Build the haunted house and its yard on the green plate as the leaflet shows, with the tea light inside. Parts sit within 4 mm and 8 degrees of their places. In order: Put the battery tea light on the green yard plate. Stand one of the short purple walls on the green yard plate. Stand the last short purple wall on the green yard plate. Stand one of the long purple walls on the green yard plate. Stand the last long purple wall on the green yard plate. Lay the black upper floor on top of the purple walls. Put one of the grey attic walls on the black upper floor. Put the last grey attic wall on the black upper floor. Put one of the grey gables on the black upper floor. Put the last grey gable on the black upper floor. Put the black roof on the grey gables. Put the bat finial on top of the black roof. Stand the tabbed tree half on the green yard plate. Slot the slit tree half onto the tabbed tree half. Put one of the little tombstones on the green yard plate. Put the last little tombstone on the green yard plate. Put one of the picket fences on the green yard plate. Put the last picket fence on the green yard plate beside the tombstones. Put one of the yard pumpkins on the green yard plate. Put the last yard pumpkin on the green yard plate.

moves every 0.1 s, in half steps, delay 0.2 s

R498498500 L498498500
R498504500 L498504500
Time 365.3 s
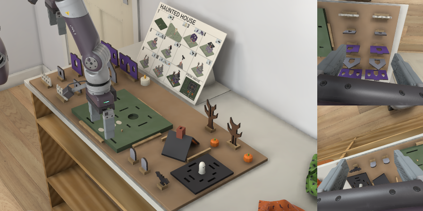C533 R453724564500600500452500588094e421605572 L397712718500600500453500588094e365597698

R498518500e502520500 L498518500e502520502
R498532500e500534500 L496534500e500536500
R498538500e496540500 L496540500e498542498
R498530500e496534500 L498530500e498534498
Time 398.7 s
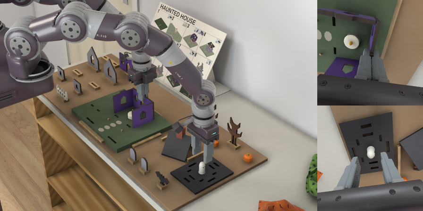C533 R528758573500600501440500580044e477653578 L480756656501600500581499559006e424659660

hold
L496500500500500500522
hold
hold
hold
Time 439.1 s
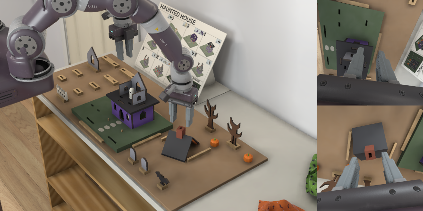C533 R512748606500600501413499549047e468637598 L462724681501600500581499559028e411622673

L434526618
L432526618
L434524618
L431526616
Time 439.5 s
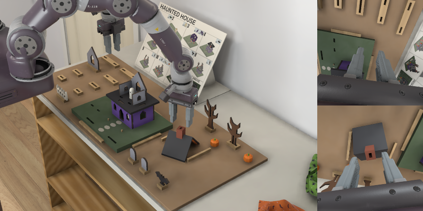C533 R512748606500600501413499549047e468637598 L449730705501600499581500559028e406621687

L433526616
L433528616
L435532614
L435540612
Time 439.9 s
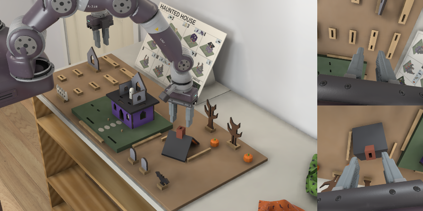C533 R512748606500600501413499549047e468637598 L436735729501600499581500559028e400624702

L446548593
L465558559
L482562530
L493554509
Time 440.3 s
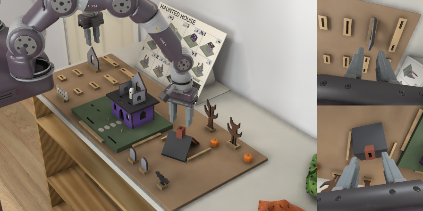C533 R512748606500600500413499549047e468637598 L425744750501600499581500559028e394633716

L496538500
L498518498
hold
hold
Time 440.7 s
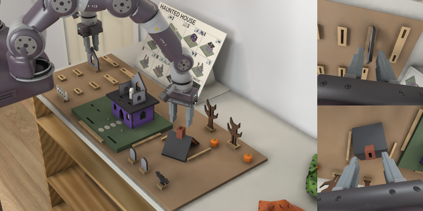C533 R512748606500600500413499549047e468637598 L423754752500600500581500559028e394642720

L498498500500500500472
hold
hold
hold
hold
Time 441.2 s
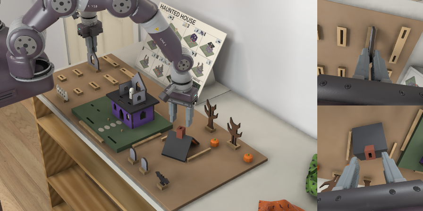C533 R512748606500600500413499549047e468637598 L423754752500600500581500559005e394643720

L498484500
L500468498
L504450482
L510440457
L520440426
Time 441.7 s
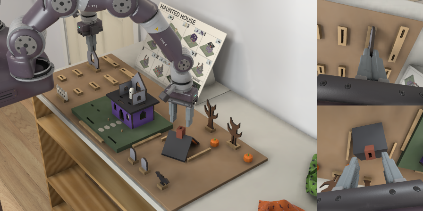C533 R512748606500600500413499549047e468637598 L424751752500600500581499559005e394640720

L528450399
L532462383
L534470377
L532474375
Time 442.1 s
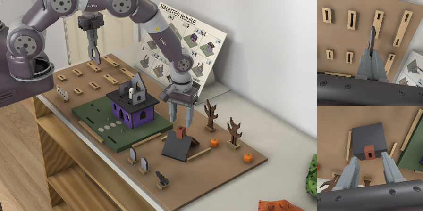C533 R512748606500600500413499549047e468637598 L428740739501600501581499559005e396628710

L530476375
L528476375
L528474375
L523474374
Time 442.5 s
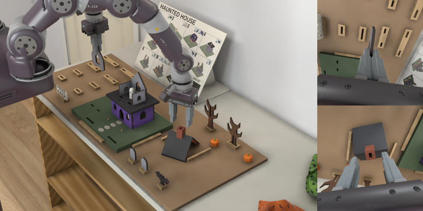C533 R512748606500600500413499549047e468637598 L434735713500600501581499559005e400620695

L521476372
L523476374
L526476375
L534478377
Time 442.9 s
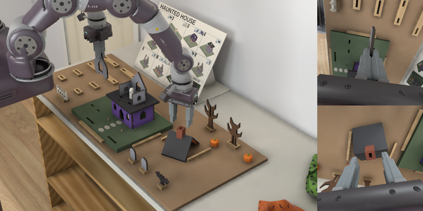C533 R512748606500600500413499549047e468637598 L440730687500600501581499559005e402615678

L544480378
L561486389
L576492403
L574500426
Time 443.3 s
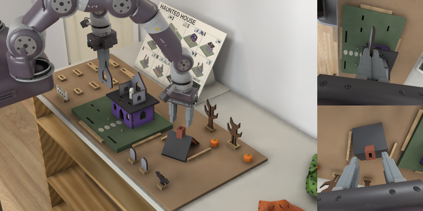C533 R512748606500600500413499549047e468637598 L447725662500600501581499559005e404614663

L562508447
L536518471
L513522489500500498500
L502516498
